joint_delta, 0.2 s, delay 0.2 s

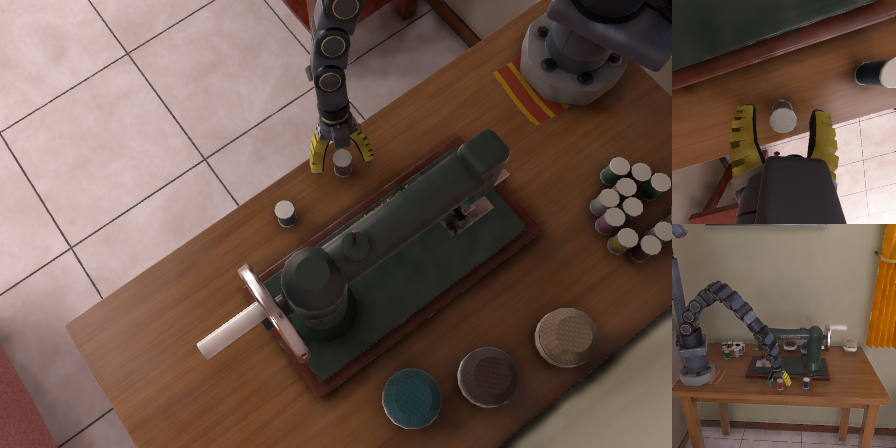R joints 15 18 29 22 -20 11 -94, 370 -211 24, 23 25 -94, 74 -67 0, 57. Camera 693 37 941, -24 -20 -95, -56 83 -4

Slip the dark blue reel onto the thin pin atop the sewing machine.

R456495497468531543471499
